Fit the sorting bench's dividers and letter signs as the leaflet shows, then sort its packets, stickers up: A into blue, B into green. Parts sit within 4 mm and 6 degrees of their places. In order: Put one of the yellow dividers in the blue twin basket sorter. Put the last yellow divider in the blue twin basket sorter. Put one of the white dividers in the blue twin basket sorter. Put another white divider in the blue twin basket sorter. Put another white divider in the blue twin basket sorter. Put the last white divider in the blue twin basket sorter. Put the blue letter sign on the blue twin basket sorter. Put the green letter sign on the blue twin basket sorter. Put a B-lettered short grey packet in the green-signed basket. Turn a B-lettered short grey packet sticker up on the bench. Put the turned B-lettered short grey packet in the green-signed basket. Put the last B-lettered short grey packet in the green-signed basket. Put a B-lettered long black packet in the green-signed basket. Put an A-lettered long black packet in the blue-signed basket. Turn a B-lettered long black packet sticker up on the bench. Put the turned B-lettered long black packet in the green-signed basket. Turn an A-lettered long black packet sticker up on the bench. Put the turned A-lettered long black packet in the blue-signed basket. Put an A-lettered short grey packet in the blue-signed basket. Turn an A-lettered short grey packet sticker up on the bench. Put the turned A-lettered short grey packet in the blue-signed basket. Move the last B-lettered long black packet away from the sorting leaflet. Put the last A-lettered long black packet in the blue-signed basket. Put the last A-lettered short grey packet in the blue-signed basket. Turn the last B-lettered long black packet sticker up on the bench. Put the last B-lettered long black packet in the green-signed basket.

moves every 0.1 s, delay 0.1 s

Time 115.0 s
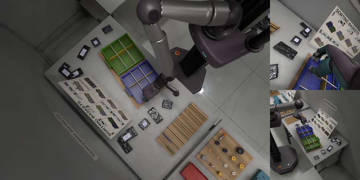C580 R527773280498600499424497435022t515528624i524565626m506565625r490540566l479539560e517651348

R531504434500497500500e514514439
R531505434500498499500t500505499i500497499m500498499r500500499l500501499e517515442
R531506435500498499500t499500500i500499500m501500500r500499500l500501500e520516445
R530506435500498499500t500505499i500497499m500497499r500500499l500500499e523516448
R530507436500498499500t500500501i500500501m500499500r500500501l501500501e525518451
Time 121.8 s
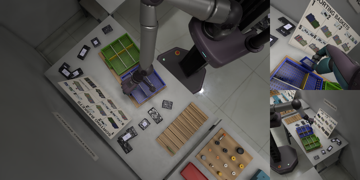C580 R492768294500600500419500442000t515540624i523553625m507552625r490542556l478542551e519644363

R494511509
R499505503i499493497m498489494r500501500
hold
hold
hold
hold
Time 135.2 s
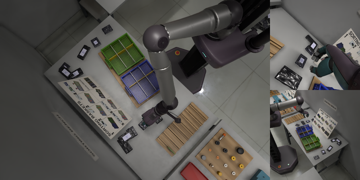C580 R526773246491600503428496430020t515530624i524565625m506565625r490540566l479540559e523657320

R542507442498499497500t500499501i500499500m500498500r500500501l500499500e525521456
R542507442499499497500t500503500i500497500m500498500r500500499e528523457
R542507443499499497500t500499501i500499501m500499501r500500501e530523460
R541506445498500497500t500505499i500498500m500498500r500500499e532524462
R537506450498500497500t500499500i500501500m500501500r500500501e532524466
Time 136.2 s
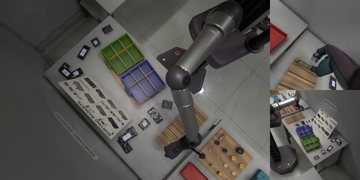C580 R558779202500600500429500429016t515531624i524563625m506562625r490540566l478539560e546674289

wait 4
R500499502
hold
hold
R501505502
R502513502
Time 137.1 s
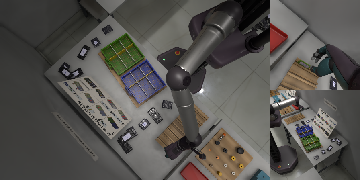C580 R558779202500600500429500429016t515531624i524563625m506562625r490540566l478539560e546674289

R503519501
R502521501
R501518501
R500514501
R501508501
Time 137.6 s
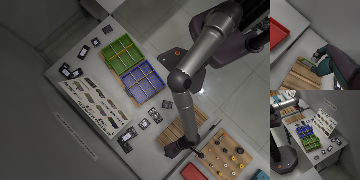C580 R558787202500600500429500429016t515531624i524563625m506562625r490540566l478539560e548680288

hold
hold
Rt500504500i500495500m500496500
hold
Ri500495500m500495500
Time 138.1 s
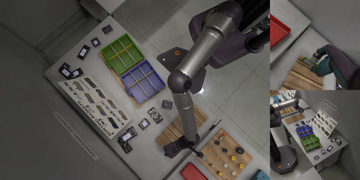C580 R558789202500600500429500429014t515532624i524562625m506561625r490540566l478539560e549681288

Rt500503500i500495500m500495500
Rt500503500i500495500m500495500
Rt500503500i500495500m500495500
Rt500503500i500495500m500496500
Rt500502499i500498499m500499499
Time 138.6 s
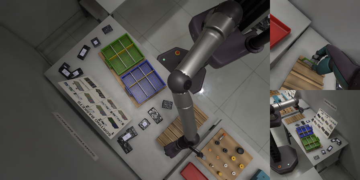C580 R558789202500600500429500429002t515537624i524554626m506554625r490540566l478539560e549681288

Rt501510497i499496498m500497498r500500498l501501498
Rt502517493i498493496m500494496r500500497
Rt502519492i497492496m499492495r500500497l501500497
Rt502518493i497490496m499491495r500500497l501500497
Rm499491496r500500497
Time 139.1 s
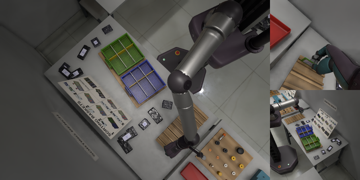C580 R558789202500600500429500429000t515539623i524553625m506553625r490540564l479539557e549681288

R500499502r500500497l500500498
Rr500500497l500500498
hold
R500497501i498491496r500501497l500501498
R500487501
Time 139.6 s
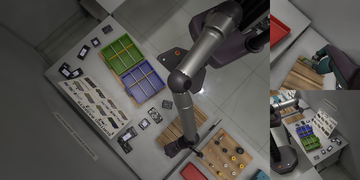C580 R558789202500600500429500429000t515539624i523552625m506552625r490540560l479539554e549681288

R500474501
R500459502r500501499l500501499e490474506
R498450506
R488451519
R477460534500501500500r499501499l500501499
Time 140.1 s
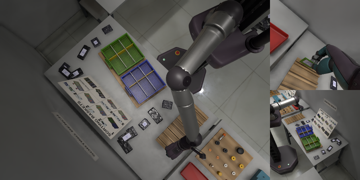C580 R558777203500600500429500429000t515539624i524552625m506552625r490541557l478541552e546673290

R466471549500502500500
R460479558e465471546
R457484562500502500500e466474551
R457486563e470475553
R457486563501502500500e475473554
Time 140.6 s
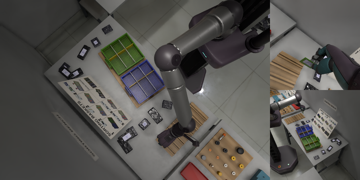C580 R541763225499600499428499431000t515539624i524552625m506552625r490542556l478542551e529655312

R457486563501502500500e479474556
R457487563501502499500e483475557
R457488563500502499500e487476559
R457489563500502500500e491478558
R457490563500503500500e495480557
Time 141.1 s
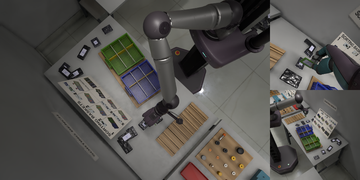C580 R524758250500600500426500433000t515539624i524552625m506552625r490542556l478542551e522645332

R457492563e499481556
R457493563500502500500e502483555
R457495564500502500500e505485553
R456495564500502500500e508486550
R457498564500503500500e509490546
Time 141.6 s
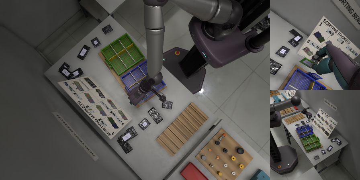C580 R504754278500600500424499436000t515539624i524552625m506552625r490542556l478542551e521637358

R457499563e510492542
R457500563500502500500e510494538
R456501563500502500500e509496533
R456502563500503500500e508498528
R457503562e507500523
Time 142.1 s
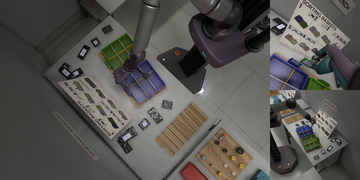C580 R484754306500600500421500438000t515539624i524552625m506552625r490542556l478542551e525634377

R457503562500502500500e506501519
R457503563500502500500
R458505561500502500500
R461509557500502501500
R473523540
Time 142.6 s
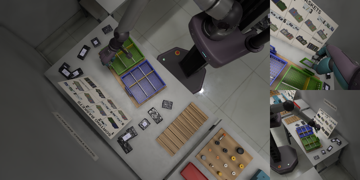C580 R464756334500600499419500441000t515539624i524552625m506552625r490542556l478542551e527634385

R485535523
R495538509
R499530502
R501517500
R501507500
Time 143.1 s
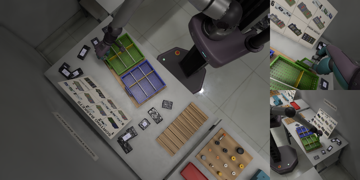C580 R456769345500600499419499442000t515539624i524552625m506552625r490542556l478542551e524648391

hold
hold
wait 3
R502499498
hold
hold
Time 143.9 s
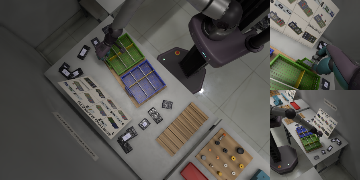C580 R456771345499600500419499442000t515539624i524552625m506552625r490542556l478542551e523650392

hold
R502500498502501503500
R503500496505501506500
R504500495506501507500
R503499495506500507500
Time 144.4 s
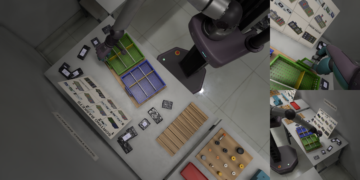C580 R456771344495600503418498442000t515539624i524552625m506552625r490542556l478542551e524651393

R502501497503500505500
R502503498
R502503499
R502501498
R501501499498500499500
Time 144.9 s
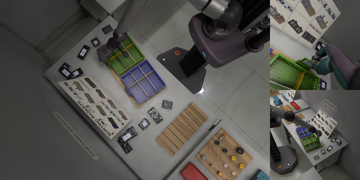C580 R457772343490599507418495442000t515539624i524552625m506552625r490542556l478542551e524654396

R500501501496500497500
R499502503494500496500
R499502503494500496500
R499503503
R500503502
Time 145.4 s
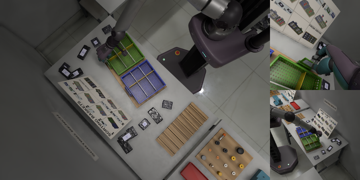C580 R456773343494600500418495443000t515539624i524552625m506552625r490542556l478542551e524655397

R500502501499500499500
hold
hold
hold
R502504500
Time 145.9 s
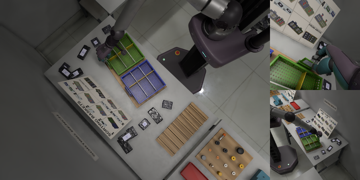C580 R456774343496600499418496443000t515539624i524552625m506552625r490542556l478542551e524656397

R502508500t502513495i498494497m500493496r500501500
R501508500t501505499i499498499m500498499
Rt500499500i500501500m500501500r500499500
Rt500497500i500503500m500503500r500499500
Rt500495500i500505500m500505500
